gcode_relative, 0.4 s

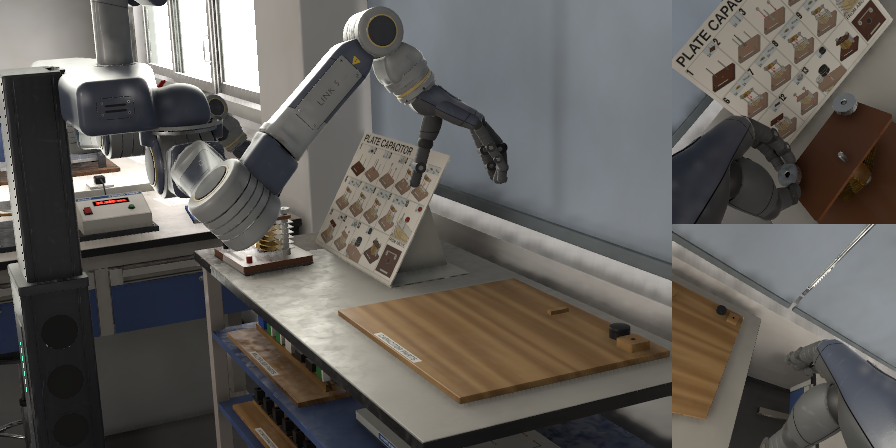R 401 -490 360, 0 0 -100, 97 -26 0, 96, tips 15 -12 123, 21 106 124, 4 106 125, -13 107 122, -28 104 102. L 452 514 139, -1 0 -100, -95 32 0, 20, tips 15 -30 124, 24 -64 125, 6 -64 125, -10 -43 56, -22 -42 51. Base. Camera -309 -1741 651, 37 90 -24, 92 -40 -5

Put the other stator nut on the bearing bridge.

T1 G91 G1 X0.3 Y0.0 Z-0.1
T2 G91 G1 X0.2 Y0.6 Z-0.5 A-0.2 B-0.3 C-44.0 S4.9
